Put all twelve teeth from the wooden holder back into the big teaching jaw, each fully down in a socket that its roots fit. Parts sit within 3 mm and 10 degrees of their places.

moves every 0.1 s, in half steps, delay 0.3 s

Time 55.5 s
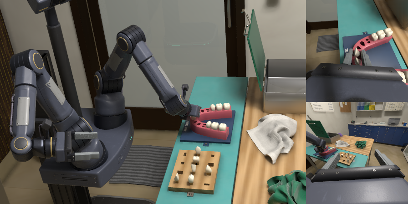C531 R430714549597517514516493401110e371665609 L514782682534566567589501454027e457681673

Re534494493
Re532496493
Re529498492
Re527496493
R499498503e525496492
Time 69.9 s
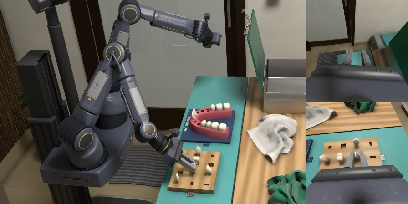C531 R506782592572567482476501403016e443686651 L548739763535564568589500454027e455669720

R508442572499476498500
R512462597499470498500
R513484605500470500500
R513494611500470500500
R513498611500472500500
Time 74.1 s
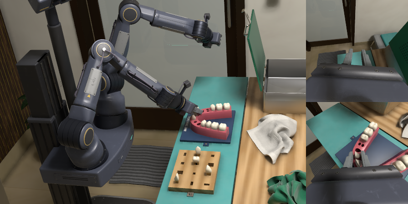C531 R518782687560566545560501420024e425691672 L548739763535564568589500454027e455669719

hold
hold
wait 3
R497484499
R497468497500498500500
R496454484498494505500
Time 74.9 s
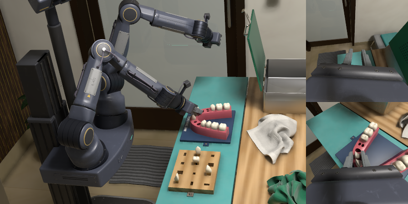C531 R518781687560566545560501420024e425691672 L548739763535564568589500454027e455669719

R495452467493490509500
R492464438488484513500
R488478412483480518519
R486492402481478521500
R484496403478478520500
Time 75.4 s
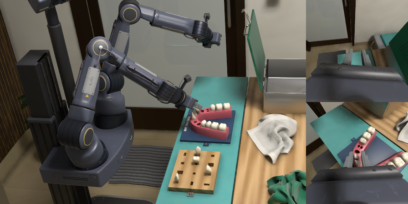C531 R518773684556569546563501422024e424684665 L548739763535564568589500454027e455669719

R483500401478478520500
R484500403479478517500
R485500400478476515500
R485500400476476516500
R485500400476478516500
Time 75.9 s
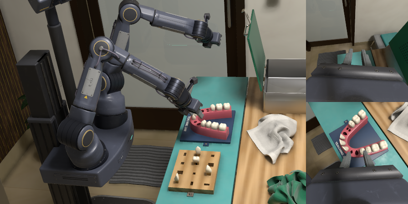C531 R515770659533585541577500436043e431680655 L548739763535564568589500454027e455669720

R486500402476478514500
R485500400475478512500e530508477
R486502402474478511500
R486510402474478511500
R487520410473478509500
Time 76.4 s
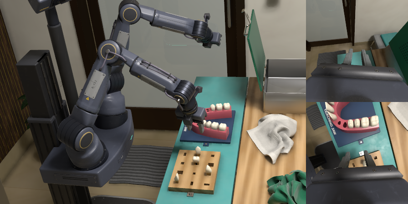C531 R511771630511596524590500456043e441683648 L548739763535564568589500454027e455669720

R490538433479480507500
R491552458484486504500
R493554479490492502500
R497546493
R498530501
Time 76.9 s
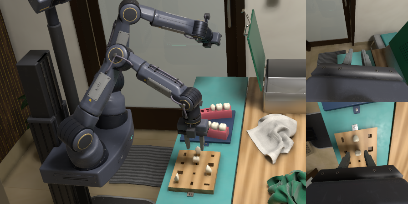C531 R508775609501600505596500473043e447687646 L548739763535564568589500454027e455669720

R498516501
R497506499
hold
hold
hold
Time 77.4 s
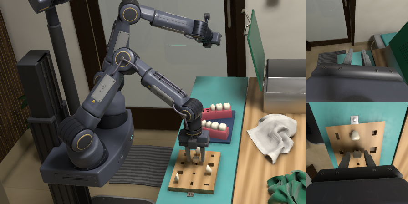C531 R508786606500600500597500476043e451691647 L548739763535564568589500454027e455669720

hold
hold
R500500500500502500480
hold
hold
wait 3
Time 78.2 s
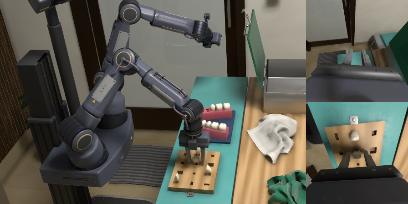C531 R508787606500600500597500475040e452692647 L548739763535564568589500454027e455669720

R497496499
R497484499500500500496
R497470499500498500500
R498452501500494500500
R499440503500488500500
R501438513500478500500
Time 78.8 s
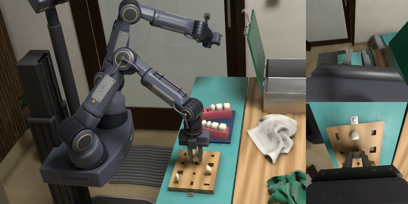C531 R508784607500600500597500475026e451691647 L548739763535564568589500454027e455669720

R505442522500468500500
R507456538500464500500
R510466550500462500500e483486501
R512478556500462500500
R514486559502462499500
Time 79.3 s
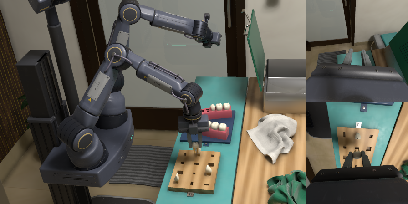C531 R509770610500600500600500495026e445685647 L548739763535564568589500454027e455669720

R514494559502462499500
R512498562500462500500
R512500562500464500500
R512500560502464499500
R514498559502462499500
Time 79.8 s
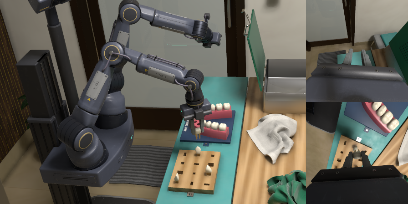C531 R513766626500600500595500530026e442684649 L548739763535564568589500454027e455669720

R514498559500462500500
R514498559500464500500
R512498562500464500500
R512500562502462499500e507524523
R514500559502462499500
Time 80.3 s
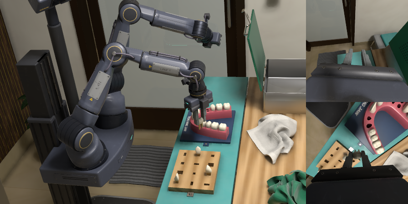C531 R517766643500600500579500561026e442686653 L548739763535564568589500454027e455669720

R514498559500462500500
R514498559500464500500
R512500560502464499500
R512498562502462499500
R514498559500462500500
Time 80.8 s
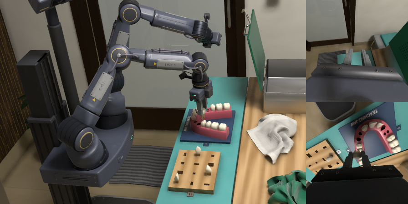C531 R521766660499600500553501585026e444691658 L548739763535564568589500454027e455669720

R514500559500464500500
R514504559502464499500
R511508558502464499500e522542517
R510512552502466499500
R508518546500470500500
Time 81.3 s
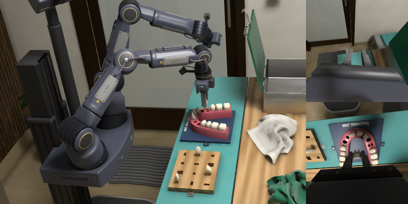C531 R525766676499600500521501598026e448698661 L548739763535564568589500454027e455669720

R507524532500478500500
R503526518502488499500
R501520508
R497514503
R497506499
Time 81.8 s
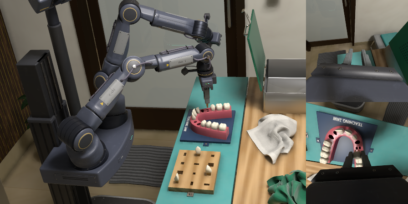C531 R528771688499600500495500600026e454709664 L548739763535565568589500454027e455669720

hold
hold
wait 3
R497506499499500498500
R496516500498500496500
R495526498
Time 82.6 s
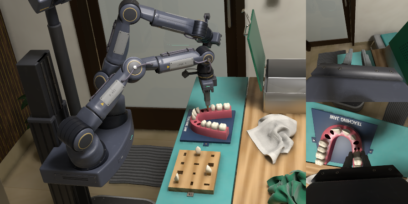C531 R528774689500600500494500600026e454710664 L548739763535564568589500454027e455669720

R497528499
R497528499
R497524499
R497518499
R497510499502500499510
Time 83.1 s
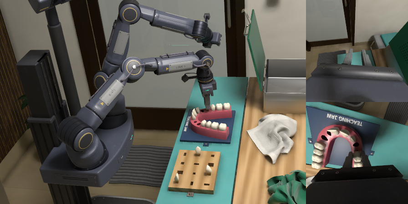C531 R528780689501600500494500600026e453711666 L548739763535564568589500454027e455669720

R497502497502500499508
R497500499500500500500
hold
R499498498
hold
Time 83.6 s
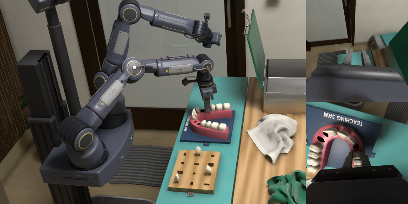C531 R528783689501600500494500600030e453712667 L548739763535564568589500454027e455669720

hold
hold
hold
hold
hold
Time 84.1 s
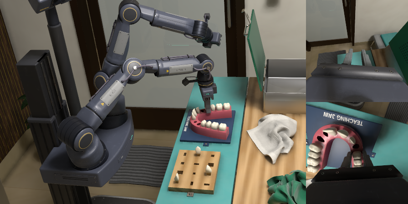C531 R528783689501600500494500600034e453713667 L548739763535564568589500454027e455669720

hold
hold
hold
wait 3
R497484499
R497468497500502500500
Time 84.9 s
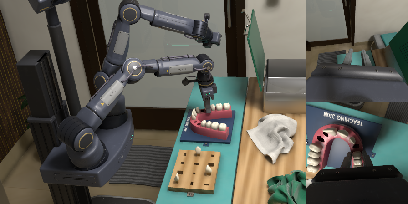C531 R528783689501600500494500600034e453713667 L548739763535564568589500454027e455669720

R497458497501508502500
R495462493500516504500
R495468487500526506500
R494476481502534510506
R492484475502538510500
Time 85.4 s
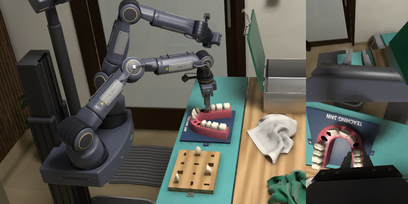C531 R528778689500600500497500600034e453711666 L548739763535564568589500454027e455669720

R490488471502538510500
R490490471502538510500
R490492471505538511500
R490494471504538509500
R490494471504538509500
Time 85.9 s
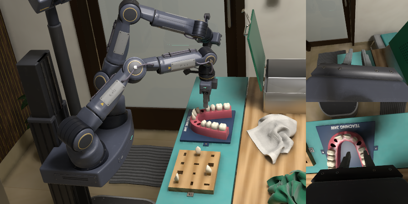C531 R527772684493600502526500596040e455710662 L548739763535564568589500454027e455669720

R490496471506538508500e503482481
R490496471505536507500e499478481
R490494470505538507500
R490496470505538507500
R492498469506538504500
